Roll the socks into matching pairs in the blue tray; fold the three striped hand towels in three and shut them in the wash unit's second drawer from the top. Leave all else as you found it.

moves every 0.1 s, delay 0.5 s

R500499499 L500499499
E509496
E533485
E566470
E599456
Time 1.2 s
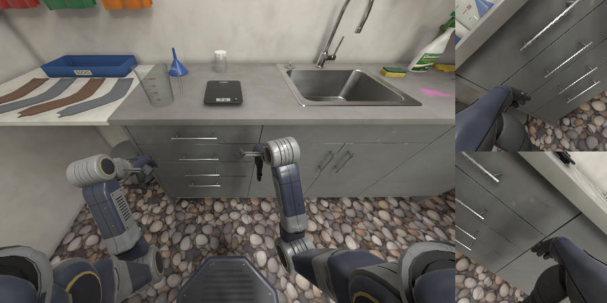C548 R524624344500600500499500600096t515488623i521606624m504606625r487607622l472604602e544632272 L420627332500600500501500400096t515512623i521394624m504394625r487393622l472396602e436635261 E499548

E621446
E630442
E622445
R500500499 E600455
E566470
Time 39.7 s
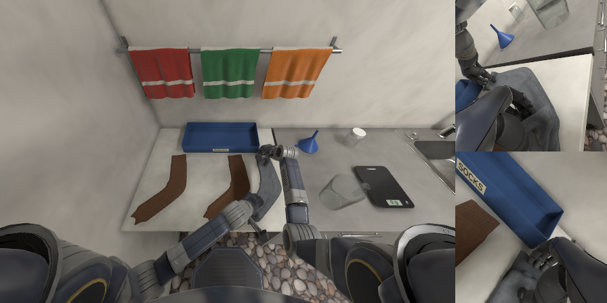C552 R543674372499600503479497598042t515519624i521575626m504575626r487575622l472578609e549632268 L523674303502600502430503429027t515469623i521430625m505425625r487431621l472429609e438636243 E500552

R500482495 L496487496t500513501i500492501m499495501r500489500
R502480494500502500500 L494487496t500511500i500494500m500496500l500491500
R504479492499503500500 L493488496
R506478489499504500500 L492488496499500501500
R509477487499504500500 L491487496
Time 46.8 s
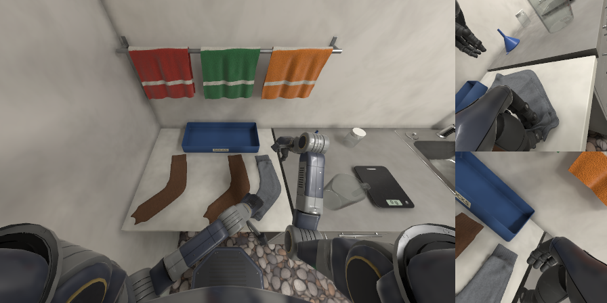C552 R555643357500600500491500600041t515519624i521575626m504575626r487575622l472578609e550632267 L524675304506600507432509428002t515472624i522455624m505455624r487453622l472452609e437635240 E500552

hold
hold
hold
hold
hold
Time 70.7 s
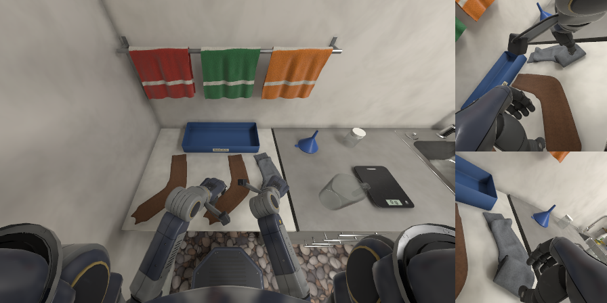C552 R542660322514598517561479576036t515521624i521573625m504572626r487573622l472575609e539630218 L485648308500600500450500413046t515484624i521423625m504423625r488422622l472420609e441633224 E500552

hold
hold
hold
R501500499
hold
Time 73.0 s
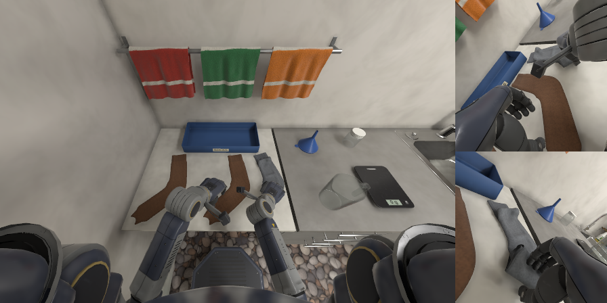C552 R543674323515597519561475576036t515521624i521573625m504572626r487573622l472575609e539629216 L485648308500600500450500413046t515484624i521423625m504423625r488422622l472420609e441633224 E500552

R501500501503500498500t500503501i500495500m500496501r500494500l500495500
R502500501503500498500i500495500r500494500l500495500
R502501501503500498500t500504500i500495500m500496500r500494500l501495500
R501501501503500498500t500506500i500494500m500495500r500494500l501495500
R501501501503500498500i500494500m500495500r500494500l500495500
R502501501503500498500t500505500i500494500m500495500r500494500l500495500
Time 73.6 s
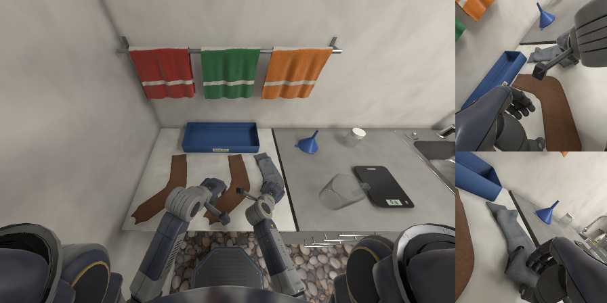C552 R544674324518596522560471575028t515525624i521568625m504569625r487567622l472569609e539629216 L485648308500600500450500413046t515484624i521423625m504423625r488422622l472420609e441633224 E500552

R502501501502500498500t500505500i500493500m500495500r500494499l500495500
Rt500506500i500493500m500495500r500494499l500495500
Rt500507500i500492499m500495500r500494500l500495500
Rt500508499i500491498m500494500r500495500l500495500
Ri500493498m500494499l500495500
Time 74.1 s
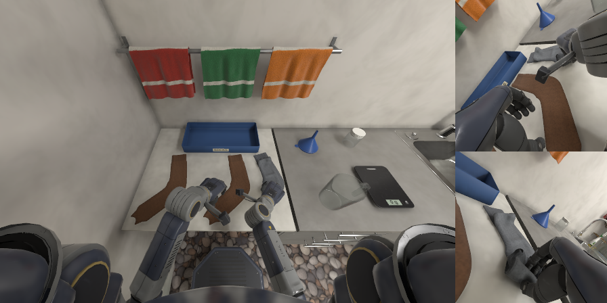C552 R545674325522594528559465573015t515531625i521561626m504561625r487557622l472561609e539629215 L485648308500600500450500413046t515484624i521423625m504423625r488422622l472420609e441633225 E500552

R500502499500500500500t500504499i500496499m500493499l500495500
Rt500512497i499493498m500497498
Rt502524492i498487495m500494497
Rt503534486i498481492m501491495
Rt504536483i498479491m501490495
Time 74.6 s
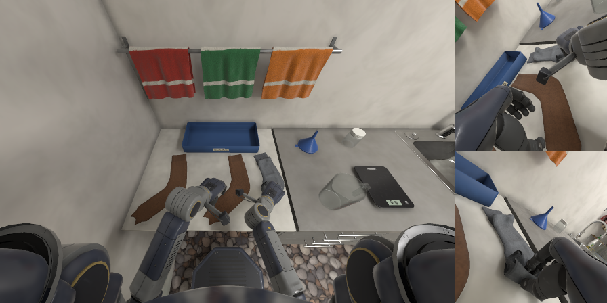C552 R545673326523593529558463572007t515534626i521555627m504556626r487548622l472553609e539629215 L485648308500600500450500413046t515484624i521423625m504423625r488422622l472420609e441633225 E500552

hold
hold
hold
hold
R501500500498499501500
R502497501496497503500
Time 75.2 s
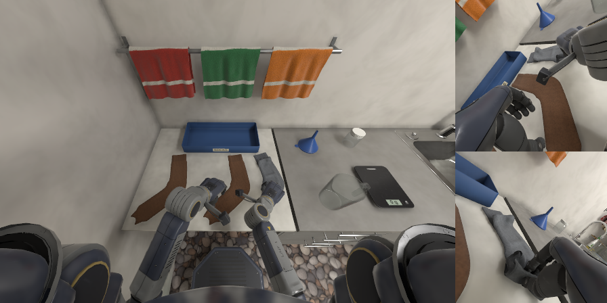C552 R545673326523593529558462572002t515537625i521554627m504555626r487549622l472549609e539629215 L485648308500600500450500413046t515484624i521423625m504423625r488422622l472420609e441633225 E500552

R503493502493495505500
R503490503491493506500
R503488504490492506500
R503488505490491507500
R504491505490491506500
R503493506490490505500
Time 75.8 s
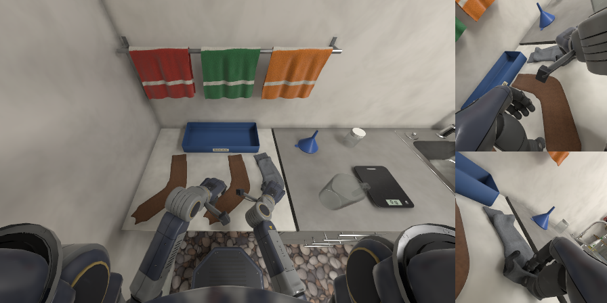C552 R545673326521594527557465575002t516537625i523553627m504555626r487549622l472549609e539629215 L485648308500600500450500413046t515484624i521423625m504423625r488422622l472420609e441633225 E500552

R503493507490489505500
R504494507491489504500
R504495508491488503500
R504496509490488503500
R505496509490488503500
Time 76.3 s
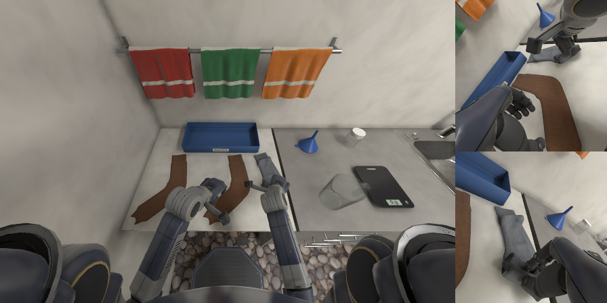C552 R546668328507599511548487587002t516537625i523553627m504555626r487549622l472549609e540631221 L485648308500600500450500413046t515484624i521423625m504423625r488422622l472420609e440633224 E500552

R505497509491488503500
R503498509491488502500
R503499510491488502500
R502500510490489501500
R501501509490489500500
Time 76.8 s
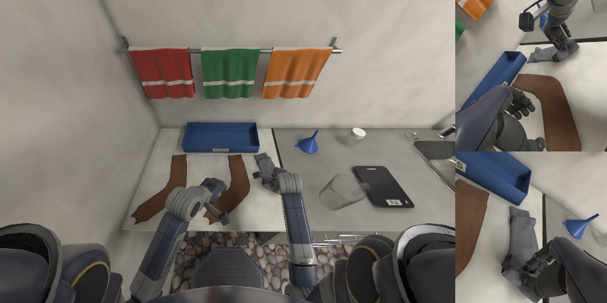C552 R548665332499600492526508596002t516537625i523553627m504555626r487549622l472549609e547635238 L485648308500600500450500413046t515484624i521423625m504423625r488422622l472420609e440633224 E500552

R500502509490489499500
R501503510490489499500m500490495
R501504510490489499500
R500505510490489499500
R500505509491490499500
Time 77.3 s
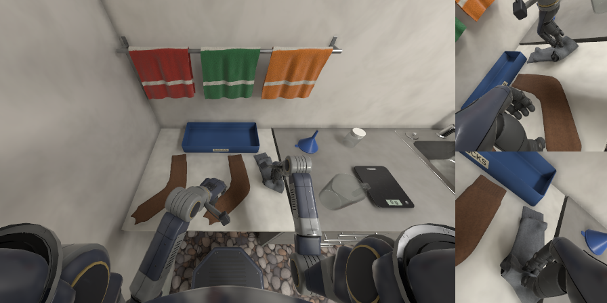C552 R550664337499597475506525597002t516537625i523553627m504555626r487549622l472549609e553635252 L485648307500600500450500413046t515484624i521423625m504423625r488422622l472420609e440633224 E500552

R500505507492491500500
R499505505494493500500
R499503504496495499500
R500501502498497500500
hold
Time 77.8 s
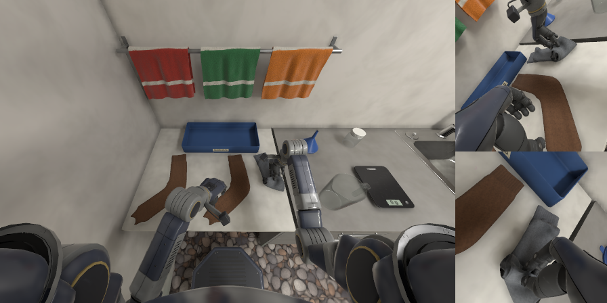C552 R551666342508590457486544589001t516537625i523553627m504555626r487548622l472549609e559631267 L485648307500600500450500413046t515484624i521423625m504423625r488422622l472420609e440633224 E500552

hold
hold
hold
hold
hold
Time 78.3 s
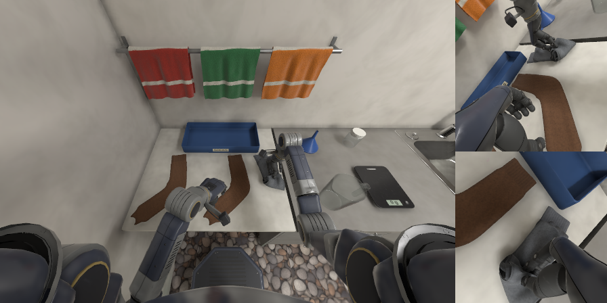C552 R551669344515585449476553582001t516537625i523553627m503555626r487548622l472549609e561628275 L485648307500600500450500413046t515484624i521423625m504423625r488422622l472420609e440633224 E500552

R498501503499500499500
R497502507498499499500
R496502509498498499500
R496502509498499500500
R497501505
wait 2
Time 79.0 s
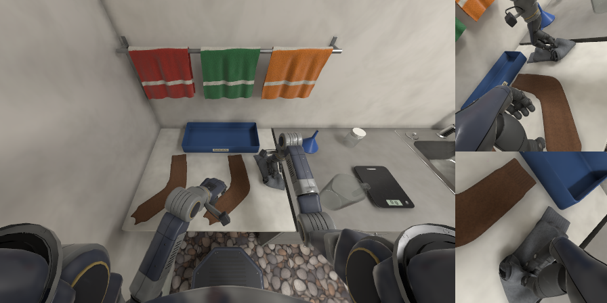C552 R551669345515585449477553581001t516537625i523553627m503555626r487548622l472549609e561627276 L485648307500600500450500413046t515484624i521423625m504423625r488422622l472420609e440633224 E500552

R500499501504499501500t503533484
R499499503508499502500t501522490i497492496m501498497r500506501l498507501
R498499503509500502500t499498498i499508499m500511499r499516501l498516502
R498498504509500502500t498480500i499518500m500519500r500527501l500527500
R499498504509500503500t499476500i499521498m500516500r500520500l502521499
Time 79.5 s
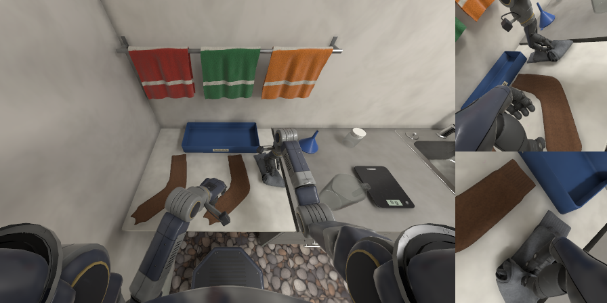C552 R550670349516583446476556579001t516537625i523553627m503555626r487548622l472549609e561625281 L485648307500600500450500413046t515484624i521423625m504423625r488422622l472420609e440633224 E500552

R499499503508500503500i499517499m500512500r501509499
R498499503508500503500t500493500i499507499r501505499l501505499e502504490
R498499504509500503500t501500500i500501500m500502500
R499499504509500502500
R498498503509500502500t500501500
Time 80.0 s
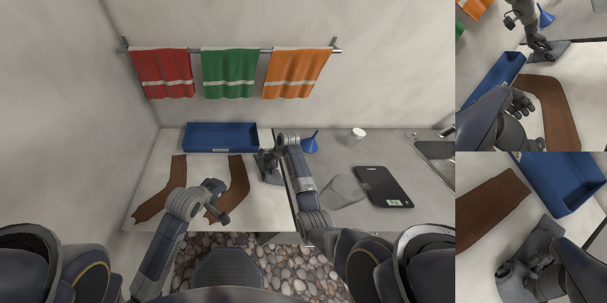C552 R549670351514590458474545586014t515534624i522562626m504565625r486564623l470565611e561627276 L485648307500600500450500413046t515484624i521423625m504423625r488422622l472420609e440633224 E500552

R498498503509500503500
R498499503509500503500
R498499504509500503500
R499499503508500502500
R500499501505501501500
